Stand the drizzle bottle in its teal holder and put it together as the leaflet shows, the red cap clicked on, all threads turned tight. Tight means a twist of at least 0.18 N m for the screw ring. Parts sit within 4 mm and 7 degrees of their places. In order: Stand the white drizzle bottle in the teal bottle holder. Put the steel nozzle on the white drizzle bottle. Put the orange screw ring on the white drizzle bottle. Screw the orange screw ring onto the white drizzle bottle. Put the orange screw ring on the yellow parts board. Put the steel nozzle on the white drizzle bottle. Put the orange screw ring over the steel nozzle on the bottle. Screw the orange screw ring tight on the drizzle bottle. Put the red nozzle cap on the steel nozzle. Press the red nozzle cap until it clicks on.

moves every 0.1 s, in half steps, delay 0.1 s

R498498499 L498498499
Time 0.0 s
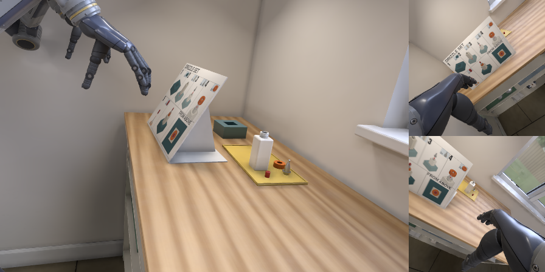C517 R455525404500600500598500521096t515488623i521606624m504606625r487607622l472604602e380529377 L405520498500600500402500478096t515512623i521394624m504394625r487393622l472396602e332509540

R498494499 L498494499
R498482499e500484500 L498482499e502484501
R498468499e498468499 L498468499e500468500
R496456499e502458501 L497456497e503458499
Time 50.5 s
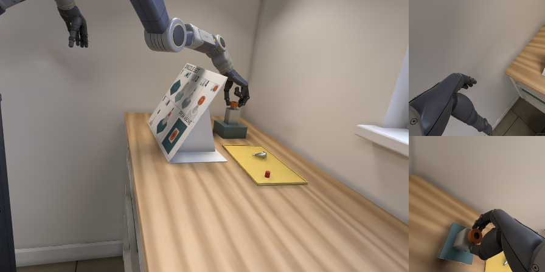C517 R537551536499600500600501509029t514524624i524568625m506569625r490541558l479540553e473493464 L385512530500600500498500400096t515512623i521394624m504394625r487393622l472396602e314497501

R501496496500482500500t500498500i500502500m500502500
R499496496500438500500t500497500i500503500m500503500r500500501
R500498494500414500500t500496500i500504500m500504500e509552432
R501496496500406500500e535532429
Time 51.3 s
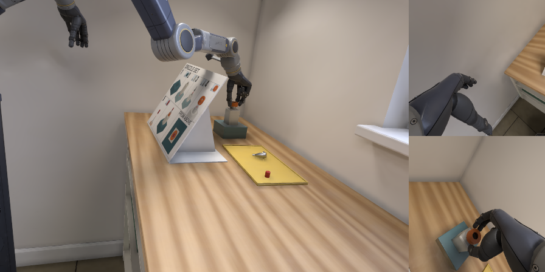C517 R537550536500600499563500577040t514519624i524574626m506574625r490540561l478540555e480500448 L385512530500600500498500400096t515512623i521394624m504394625r487393622l472396602e314497501

R501498498500418500500
R501496496500422500500t500504500i500495500m500495500
R499496498501446502500t500499500i500498500m499500500
R499496498502476501500t500505499i499497499m500499499r500500499l501500499
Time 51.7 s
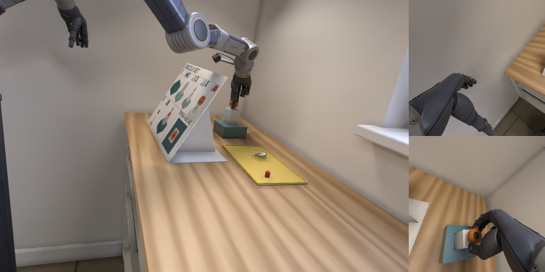C517 R537551536501600499507501600031t516523624i524569626m506569625r490540566l478539560e489491451 L385512530500600500498500400096t515512623i521394624m504394625r487393622l472396602e314497501

R499498498500504500500t500511498i499495499m500497499r500500497l501500497
R497500497500526500500t500512498m500496499
R494500498500554500500t500508498i500496499m500497499r500500497l501500497e461548484
R496500499500578500500t501509499i500494499m500495499r500500497e435556497
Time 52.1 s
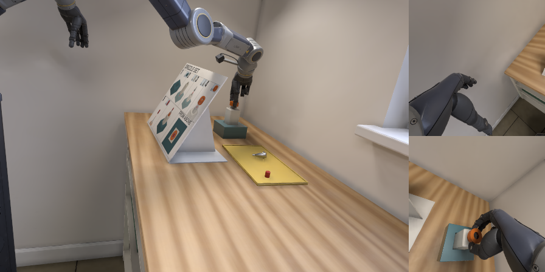C517 R537551536500600500506500600029t515524624i524569626m506569625r490540564l479539557e489491451 L385512530500600500498500400096t515512623i521394624m504394625r487393622l472396602e314497501

R499500498500588500500t502510498m500494499r500500497l500500498e426544514
R501500498500588500500t502512497i499493498r500500497l500500498
R501500498501586498500m500494498r500500497l500500498
R501500498499586498500l500501498
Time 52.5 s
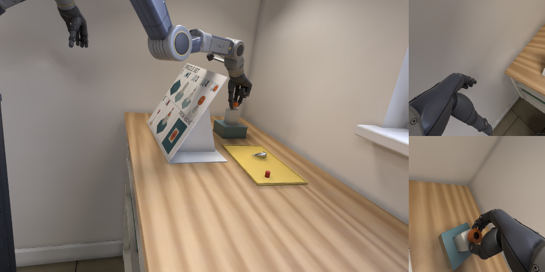C517 R537551536499600500563500578029t514524624i524568626m506569625r490540560l479539555e476501452 L385512530500600500498500400096t515512623i521394624m504394625r487393622l472396602e314497501

R499500498498588499500t503513497r500501498l500501498
R499500498500592500500
R501498498500588500500t502510498i499496499m500496499
R501496498498560499500t500503500i500499500m500499500
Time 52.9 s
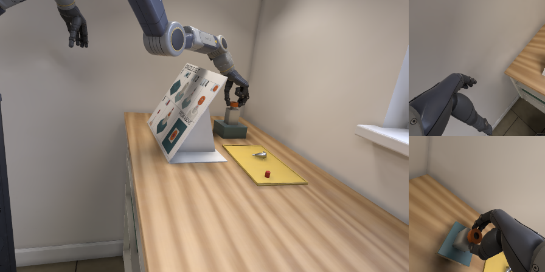C517 R537551536499600500598500522029t515524624i524567625m506568625r491541558l479540552e472497460 L385512530500600500498500400096t515512623i521394624m504394625r487393622l472396602e314497501

Rt500499500i500501500m500501500r500499501l500500501
R499496498500472500500t500498500i500502500m500502500
R499496496502430501500t500497500i500503500m500503500
R502498494502412499500t500496500i500504500m500504500e514550429
